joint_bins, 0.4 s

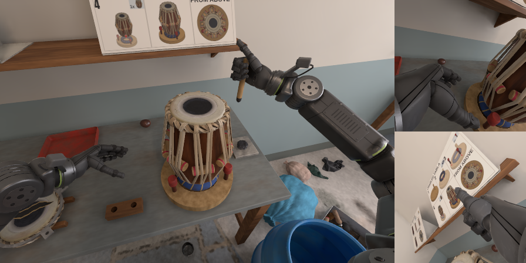R joints 36 63 -22 110 135 -23 32, 533 -200 1119, 5 99 11, 99 -6 14, 0, tips 56 79 67, 19 37 49, 5 34 45, -10 32 39, -25 39 51. L joints 25 57 -26 131 65 -51 73, 452 112 918, -4 -81 -59, -100 0 6, 76, tips 13 5 104, 17 -83 106, 3 -83 105, -11 -84 102, -23 -84 88. Torso joints 614. Base. Head -14 43. Camera 133 -21 1290, 71 -18 -68, -24 -97 0

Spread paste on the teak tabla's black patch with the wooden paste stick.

182 127 93 148 107 131 180 0 128 128 128 128 128 128 128 128 128 128 128 128 128 128 128 128 128 128 128 128 128 128 240 128 128 128 128 128 128 128 128 128 128 128 128 128 128 128 128 128 128 128 128 128
